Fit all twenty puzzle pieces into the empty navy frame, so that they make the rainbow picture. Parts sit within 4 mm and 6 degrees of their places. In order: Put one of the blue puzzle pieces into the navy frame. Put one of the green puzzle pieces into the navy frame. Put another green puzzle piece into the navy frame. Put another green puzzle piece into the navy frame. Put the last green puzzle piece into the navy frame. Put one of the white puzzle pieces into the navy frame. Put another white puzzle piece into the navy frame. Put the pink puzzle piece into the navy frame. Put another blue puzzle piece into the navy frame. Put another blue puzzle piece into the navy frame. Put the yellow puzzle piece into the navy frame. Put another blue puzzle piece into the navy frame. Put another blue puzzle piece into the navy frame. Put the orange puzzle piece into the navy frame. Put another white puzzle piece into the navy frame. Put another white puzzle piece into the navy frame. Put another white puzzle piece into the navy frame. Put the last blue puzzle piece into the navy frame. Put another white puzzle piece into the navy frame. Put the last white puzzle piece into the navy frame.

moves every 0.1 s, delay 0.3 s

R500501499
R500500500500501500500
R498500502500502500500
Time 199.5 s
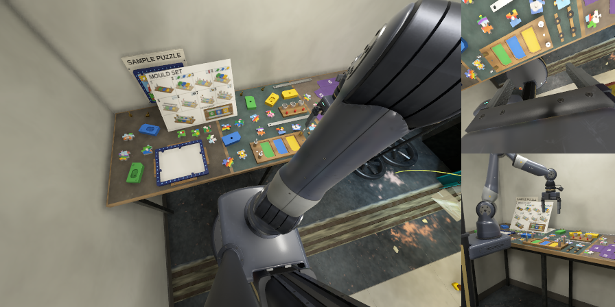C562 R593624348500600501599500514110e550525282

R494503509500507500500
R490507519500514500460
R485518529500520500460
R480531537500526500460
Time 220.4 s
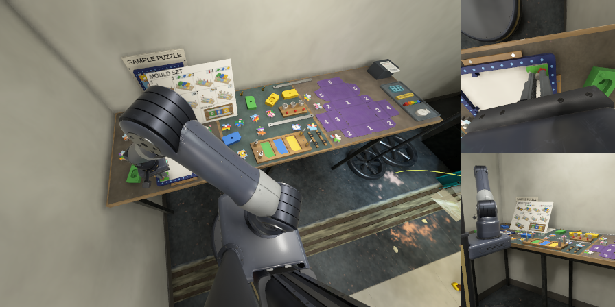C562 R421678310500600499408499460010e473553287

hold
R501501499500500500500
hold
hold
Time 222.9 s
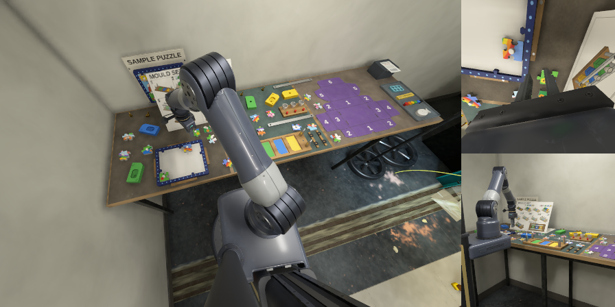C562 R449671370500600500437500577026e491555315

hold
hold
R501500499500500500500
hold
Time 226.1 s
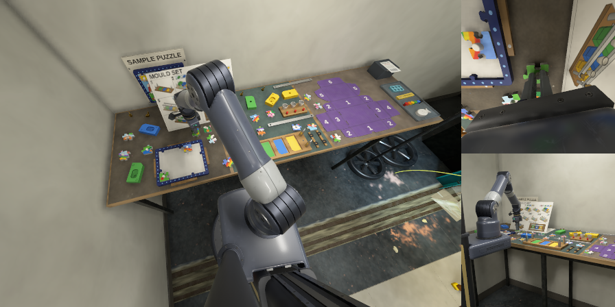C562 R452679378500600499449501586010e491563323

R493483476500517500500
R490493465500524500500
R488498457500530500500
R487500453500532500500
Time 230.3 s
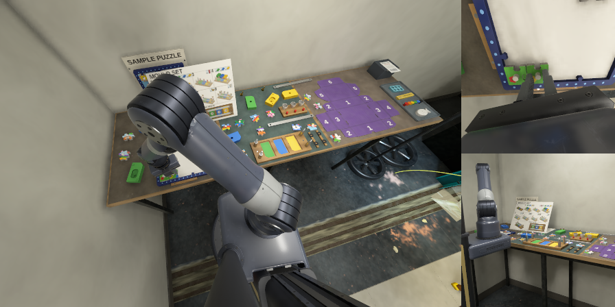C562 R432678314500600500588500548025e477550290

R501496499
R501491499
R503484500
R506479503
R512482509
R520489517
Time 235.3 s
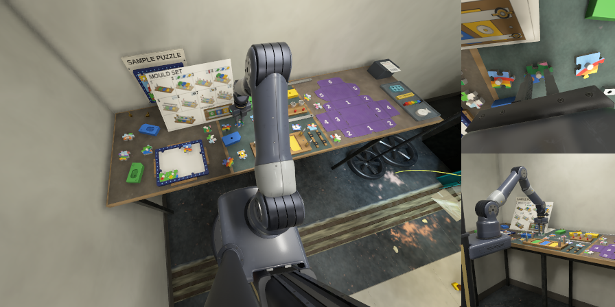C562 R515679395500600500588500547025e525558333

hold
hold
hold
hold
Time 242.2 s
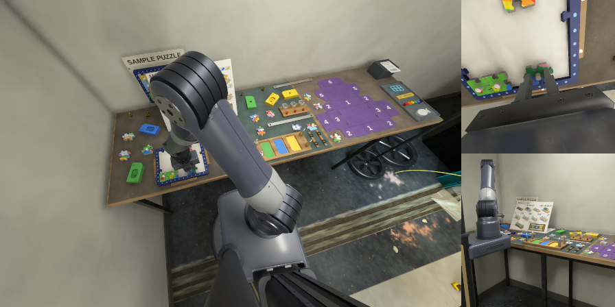C562 R453678320500600500595500533026e487544295

R504481512
R506489522
R510496533
R511499541
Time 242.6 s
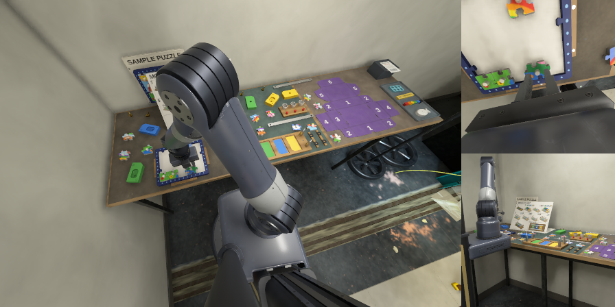C562 R453670322500600500594500533026e491540293

R512500544
R512500545
R512501545
R512501545
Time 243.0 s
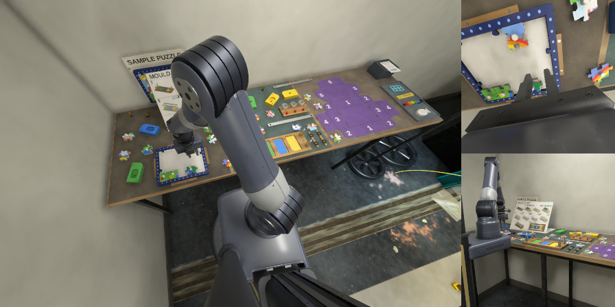C562 R457668337500600500594500533026e495540298

R513501545
R512502544
R511504544
R511506542
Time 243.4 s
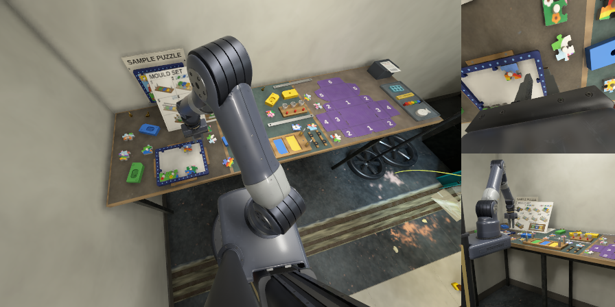C562 R462669358500600500594500533026e498545309

R510506535
R508506527
R505504516
R503502507
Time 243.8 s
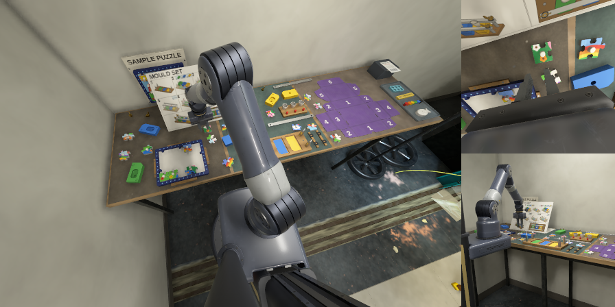C562 R467671377500600500594500533026e500552319

R501501502
hold
R501500498500501500500
R501500498
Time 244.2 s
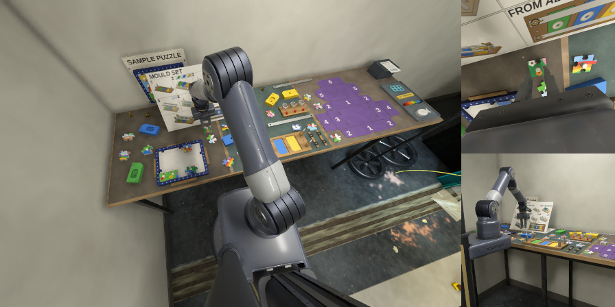C562 R468672384500600500594500533026e501556324

hold
hold
hold
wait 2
R501503498
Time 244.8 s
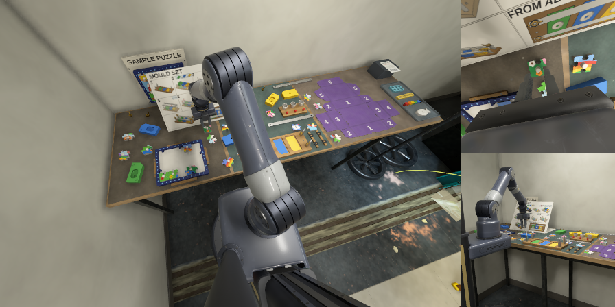C562 R468672384500600500595500532026e501557324

R501507498
R501514498
R501519498
R501516499
R501509499
R501504499
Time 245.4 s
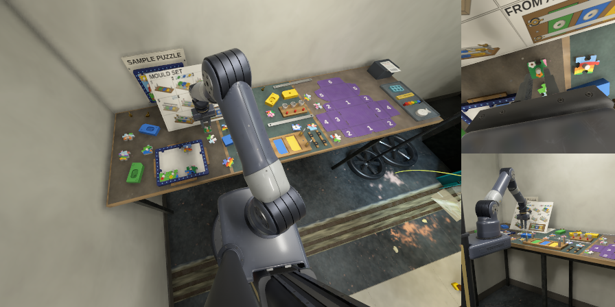C562 R468675384500600500595500532026e500558325

hold
hold
R501500499500500500480
hold
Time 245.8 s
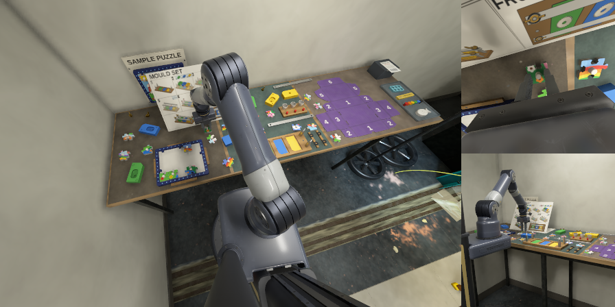C562 R468680383500600500595500532026e499561327

hold
hold
hold
hold
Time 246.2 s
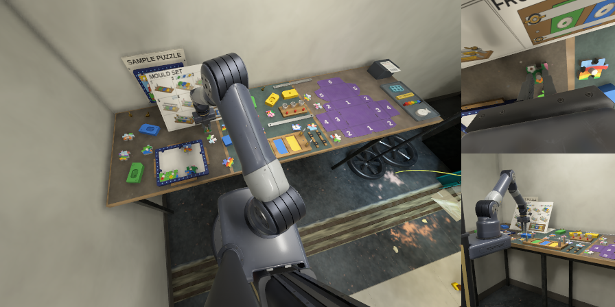C562 R468680384500600500595500532015e499561327

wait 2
R501494498
R501487498
R501474497501498500500
R501466494500496500500
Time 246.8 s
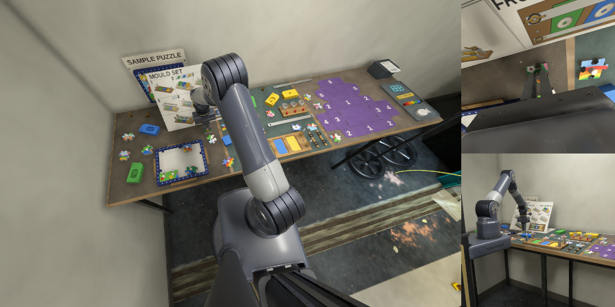C562 R468680384500600500595500532010e499561327

R500471485500490500500
R500483476500484500500
R499493467500476500500
R498499460499471500500
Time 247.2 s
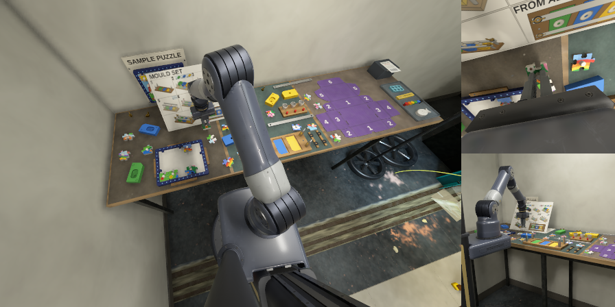C562 R468668382500600500593500537010e501555323

R497500456499469500500
R497500454500467500500
R498500454500467500500
R498501455499468500500
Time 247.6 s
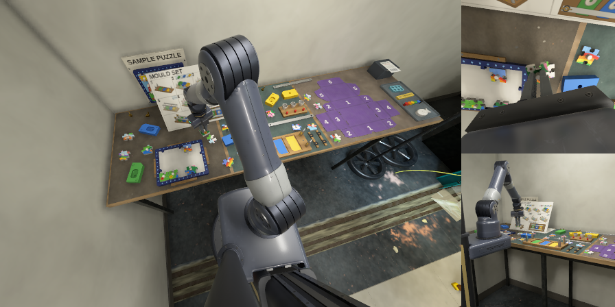C562 R467665367500600500573500569010e502547314

R498502455499468500500
R498503455499467500500
R498506455499467500500
R497509458499470501500
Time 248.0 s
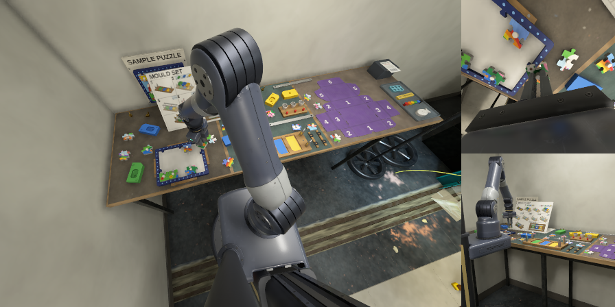C562 R465665347500600500531500595010e501540304

R498511464500475501500
R499511472500480500500
R500508483500488500500
R500504491500494500500
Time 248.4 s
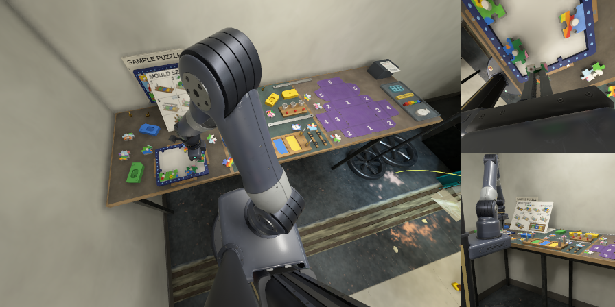C562 R464668329500600500483500599010e499537296

R501502496
R501501498
hold
hold
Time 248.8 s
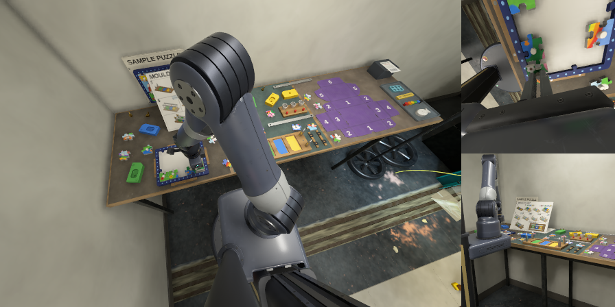C562 R463671322500600500467500594010e496537293

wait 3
R501502499
R501504499
R501508499
R500511499
R500511499
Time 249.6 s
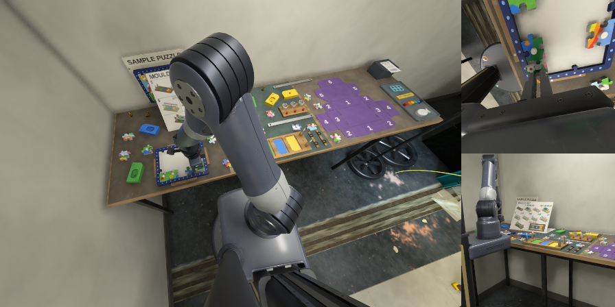C562 R463671322500600500467500594010e496538294

R501509499
R501507499
R501506499
R501504499
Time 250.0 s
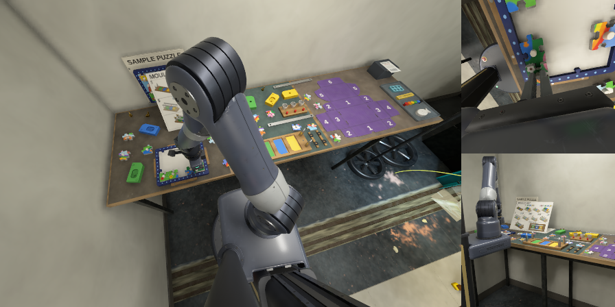C562 R463675322500600500467500594010e494540296

R501503499
hold
hold
R501501499500500500516
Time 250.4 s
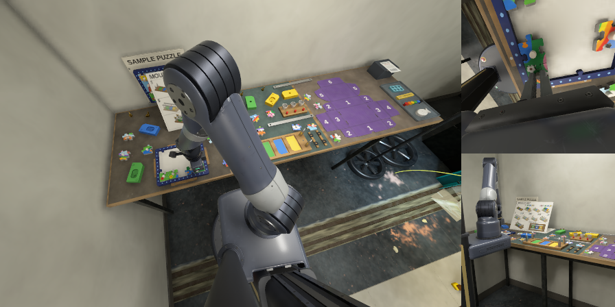C562 R463678322500600500467500594010e492541297

hold
hold
hold
hold
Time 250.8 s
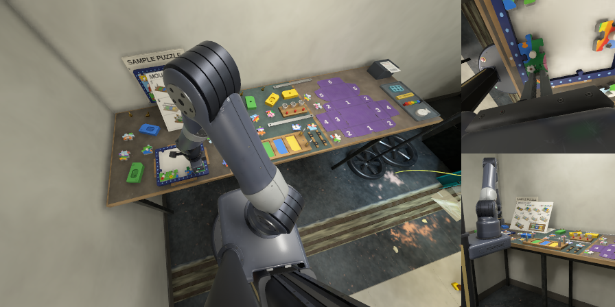C562 R463678322500600500467500594010e492542297

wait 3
R501495499
R501488499
R503477499
R506468501500501500500
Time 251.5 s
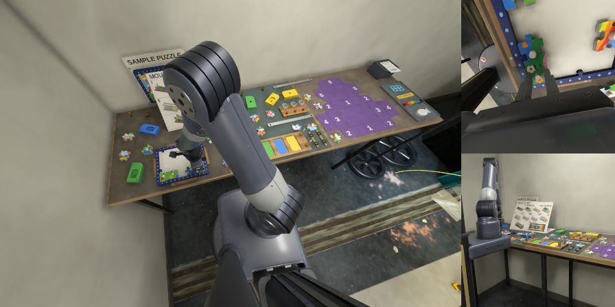C562 R463678322500600500467500594026e492542297

R516463505500502500500
R526464509500503500500
R536474514500504500500
R544485517500504500500
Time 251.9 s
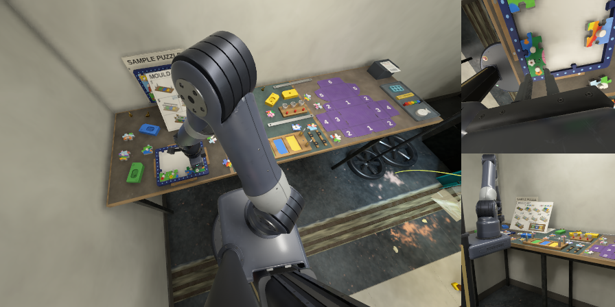C562 R464668323500600500468500595026e499536292

R549494518500505500500
R550499518500505499500
R550501518500505499500
R550501518500506500500
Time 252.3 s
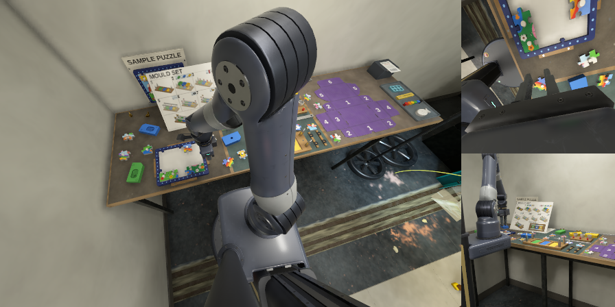C562 R479656329499600500473500596026e513529288

R551501517500506500500
R550501516500505499500
R550501516501505499500
R551501516501505499500
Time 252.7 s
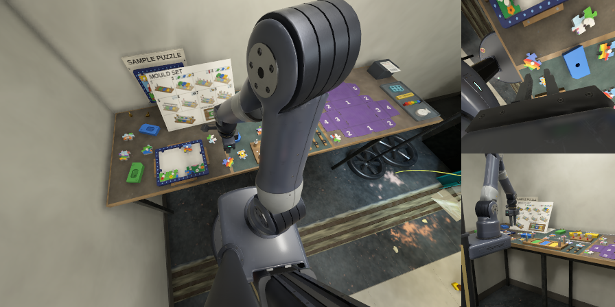C562 R501656338499600499481500598026e523527290

R551501515500505499500
R552502514500505499500
R552502514500505500500
R552501514500506500500
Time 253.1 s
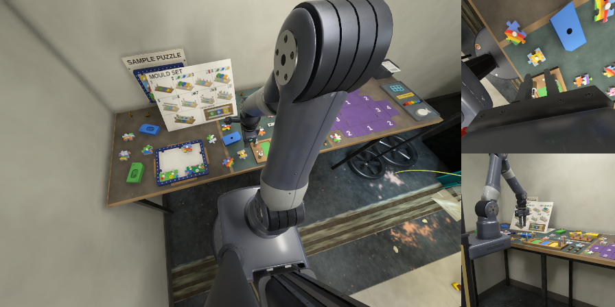C562 R522656345499600500489500599026e531527292

R552501514501506499500
R553501513501505499500
R553501512500505499500
R553502511500505499500
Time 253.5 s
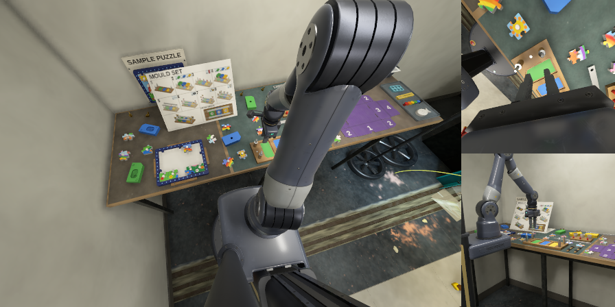C562 R545656351499600499497501600026e540529297

R552502510500505499500
R552501510500506500500
R552501510500506500500
R553501509500505499500
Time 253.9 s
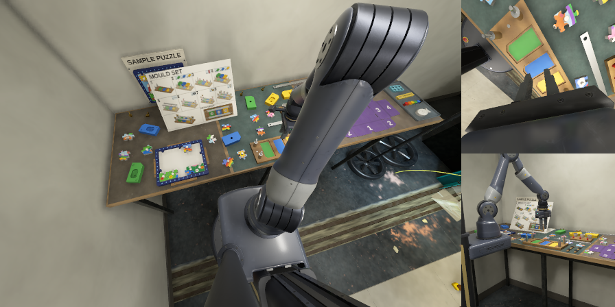C562 R568656357500600500505500600026e550532301

R553501508500505499500
R552501507500505500500
R552501506500505500500
R551500506500505499500
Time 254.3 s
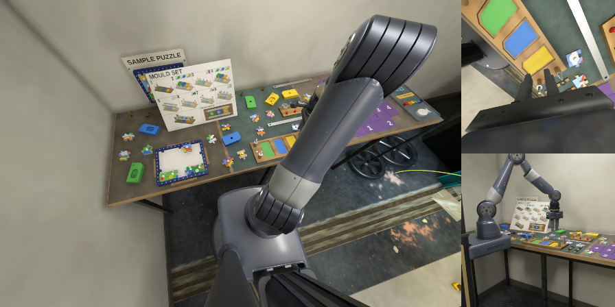C562 R591656362500600500513500599026e561537305

R552500506500506499500
R552501505501505499500
R552501504501505499500
R549501503500505500500
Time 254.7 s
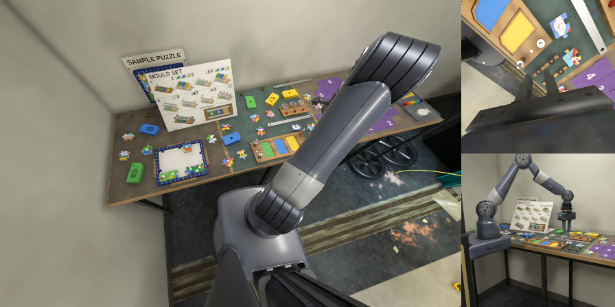C562 R614656365499600499521501598026e573544309

R540506502500504500500
R531514501500503499500
R519527500500502499500
R509537499
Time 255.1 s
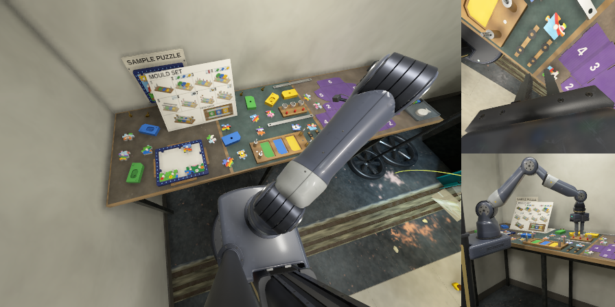C562 R636656367499600500528500596026e585555312

R502531499
R499519499
R499508499
R499503499
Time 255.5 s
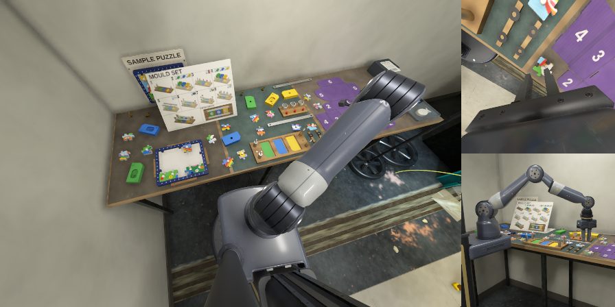C562 R646667368500600499531501595026e592565315

hold
hold
hold
R499500498
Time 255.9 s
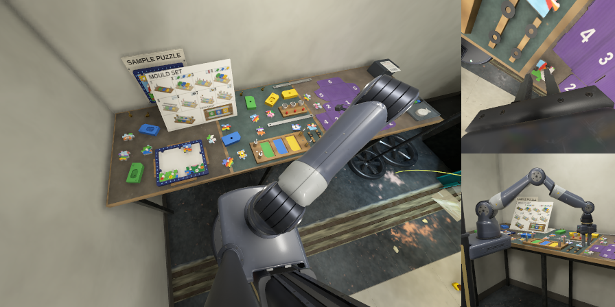C562 R646672368500600500531500595026e593568316

R498500498
R498500498
R498500498
hold
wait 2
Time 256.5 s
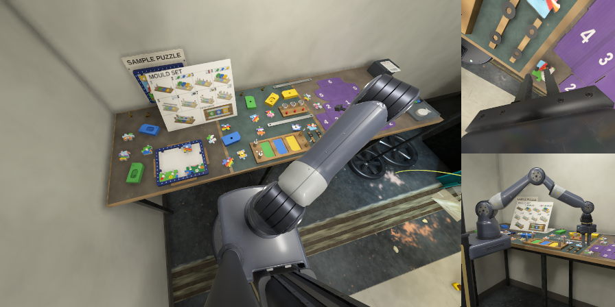C562 R646672368500600500531500595026e593567316

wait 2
R501500499
R502500500
R505500501
R508501503
R506503502
R503507500
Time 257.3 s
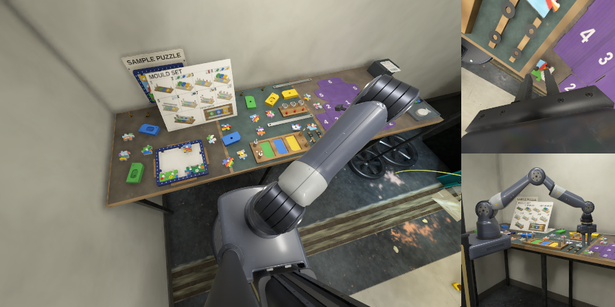C562 R646672368500600500531500595026e593568316

R501514499
R500519499
R499517499
R499510499
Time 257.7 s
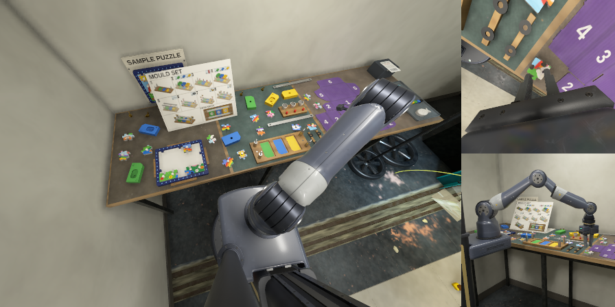C562 R649673369500600499531501595026e595571317

R499505499
hold
hold
R499500498501500500480
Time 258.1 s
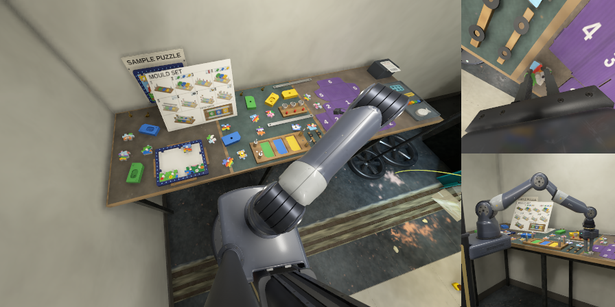C562 R649680369500600500531500595026e597575318

hold
hold
hold
hold
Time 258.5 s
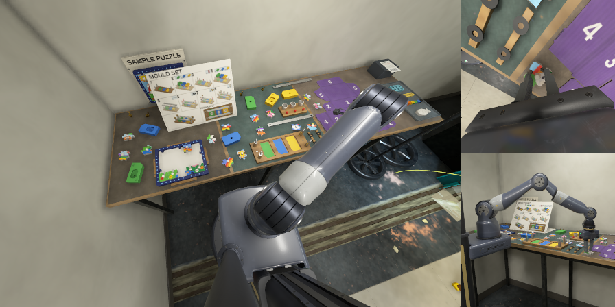C562 R649681369500600500531500595026e597575318

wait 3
R499495499
R499489499
R497479498
R493470497
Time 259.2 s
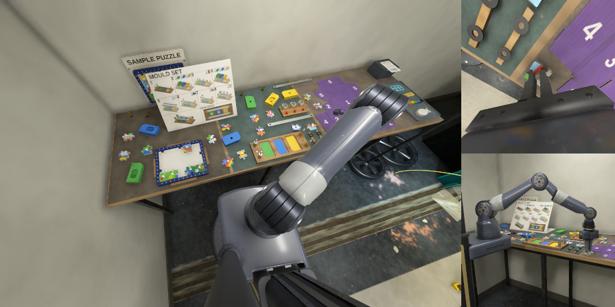C562 R649681369500600500531500595010e597575318

R483465495500501500500
R472465492
R461465490
R453467489
